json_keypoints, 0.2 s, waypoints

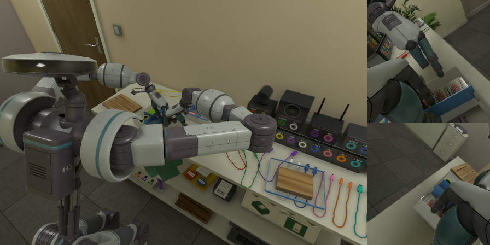R 561 -179 72, 1 -7 -100, -1 100 -7, 72, tips 21 -5 153, 22 121 155, 9 54 93. L 632 -55 68, -1 -4 -100, 24 97 -4, 14, tips 21 -41 153, 30 -75 155, 6 -75 154. Base. Camera -327 -601 943, 70 29 -65, 35 -94 -5
{"right": {"points": [559.2, -170.0, 191.7, 561.1, -224.4, 75.3, 560.1, -132.9, 68.8], "thumb": [21.0, -4.6, 153.4], "index": [21.6, 120.9, 154.5], "middle": [8.7, 54.1, 92.7]}, "left": {"points": [633.8, -49.9, 188.3, 636.0, -38.6, 67.7, 628.0, -71.4, 69.2], "thumb": [21.4, -40.9, 153.2], "index": [30.1, -75.2, 154.7], "middle": [5.6, -75.1, 154.4]}, "base": [0.0, 0.0, 0.000]}

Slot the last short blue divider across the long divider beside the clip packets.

{"right": {"points": [559.9, -169.7, 188.9, 560.6, -225.4, 73.3, 559.4, -134.5, 65.5], "thumb": [21.1, -4.6, 153.5], "index": [21.1, 120.8, 154.4], "middle": [8.7, 54.1, 92.8]}, "left": {"points": [633.9, -49.7, 190.2, 636.5, -36.7, 69.4, 627.7, -72.8, 71.1], "thumb": [21.4, -37.9, 153.2], "index": [30.1, -78.2, 154.7], "middle": [5.7, -78.1, 154.4]}, "base": [0.0, -0.3, -0.001]}
